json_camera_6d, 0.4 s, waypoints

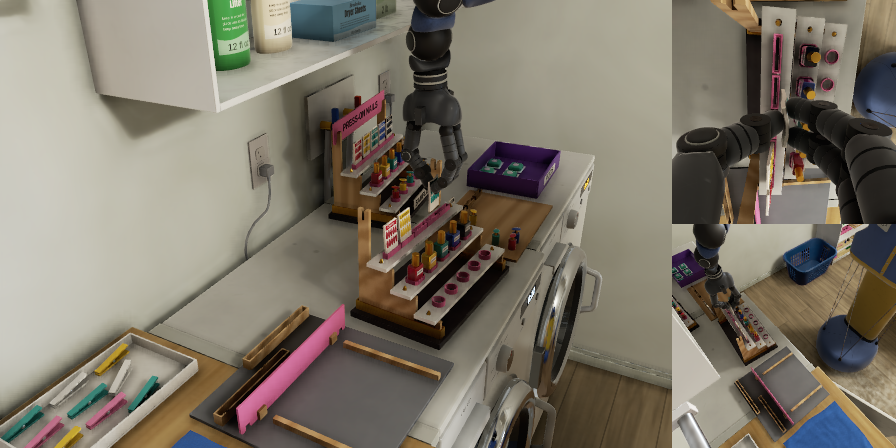R 186 -86 1226, 9 90 43, 81 18 -56, 0, tips 0 -10 177, 15 10 178, -15 13 178. Camera 720, -4 -89 -46
{"arm": {"position": [0.186, -0.086, 1.226], "rotation": [0.580, -0.400, 0.709, 0.809, 0.183, -0.558], "gripper": 0.000, "thumb": [0.000, -0.010, 0.177], "index": [0.015, 0.010, 0.178], "middle": [-0.015, 0.013, 0.178]}}

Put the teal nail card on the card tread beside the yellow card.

{"arm": {"position": [0.158, -0.056, 1.208], "rotation": [0.588, -0.396, 0.706, 0.805, 0.196, -0.560], "gripper": 0.000, "thumb": [0.000, -0.008, 0.176], "index": [0.015, 0.008, 0.178], "middle": [-0.015, 0.011, 0.178]}}
